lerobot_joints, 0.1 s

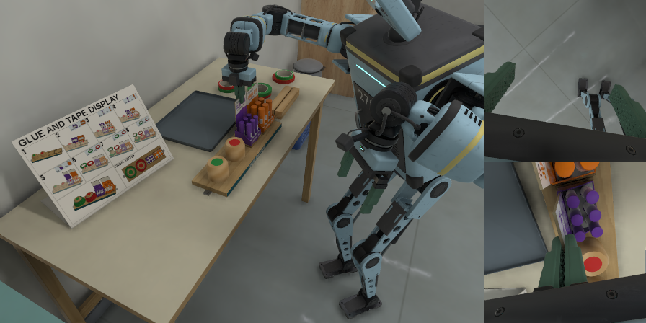R joints 119 53 -92 106 97 -95 8, 472 -280 189, -3 -2 -100, -71 71 1, 2. L joints 125 73 -78 125 99 -102 -134, 395 341 286, 20 1 -98, -12 -99 -3, 110. Torso joints 458. Base. Camera 779 807 833, -21 -74 -64, -96 29 -3
{"right_j1.pos": 118.7, "right_j2.pos": 53.4, "right_j3.pos": -92.3, "right_j4.pos": 105.6, "right_j5.pos": 96.8, "right_j6.pos": -94.7, "right_j7.pos": 7.5, "right_grip.pos": 2, "left_j1.pos": 124.5, "left_j2.pos": 72.9, "left_j3.pos": -77.8, "left_j4.pos": 124.9, "left_j5.pos": 99.0, "left_j6.pos": -101.9, "left_j7.pos": -134.0, "left_grip.pos": 100, "t1.pos": 457.9, "forward.pos": 0.0, "left.pos": 0.0, "turn_left.pos": 0.0}

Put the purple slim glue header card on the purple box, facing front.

{"right_j1.pos": 117.6, "right_j2.pos": 53.5, "right_j3.pos": -92.4, "right_j4.pos": 105.4, "right_j5.pos": 96.3, "right_j6.pos": -93.7, "right_j7.pos": 7.1, "right_grip.pos": 4, "left_j1.pos": 124.5, "left_j2.pos": 72.9, "left_j3.pos": -77.8, "left_j4.pos": 124.9, "left_j5.pos": 99.0, "left_j6.pos": -101.9, "left_j7.pos": -134.0, "left_grip.pos": 100, "t1.pos": 457.9, "forward.pos": 0.0, "left.pos": 0.0, "turn_left.pos": 0.0}
